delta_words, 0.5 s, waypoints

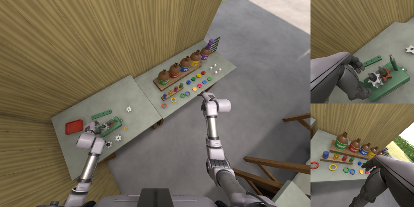R 350 734 299, 0 100 0, 0 0 100, 96, tips 15 -12 123, 26 105 124, 5 106 125, -16 106 122, -40 102 103. L -417 781 107, 0 100 0, 57 0 -82, 53, tips 15 -13 125, 24 -80 125, 5 -81 125, -14 -80 122, -35 -81 110. Base. Camera 954, 0 93 36, 100 0 0

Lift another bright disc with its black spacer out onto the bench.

R right 0 L left 4 down 69 away 25 tipaway 0t500500500i500500500r500500500l500500500 B500500500
